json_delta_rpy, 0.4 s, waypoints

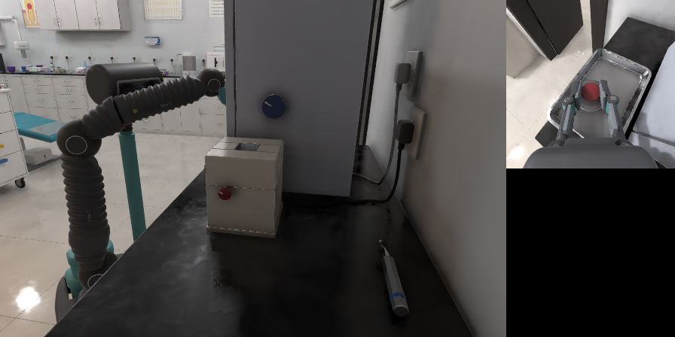R 194 541 1018, 13 80 -58, 98 -18 -3, 29. Camera 1008 -81 1242, -77 53 -35, 57 82 1

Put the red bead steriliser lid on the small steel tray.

{"arm": {"position": {"x": 16.7, "y": 13.2, "z": -0.7}, "rotation": {"roll": -0.3, "pitch": -1.5, "yaw": -5.5}, "grip": 0.00}}
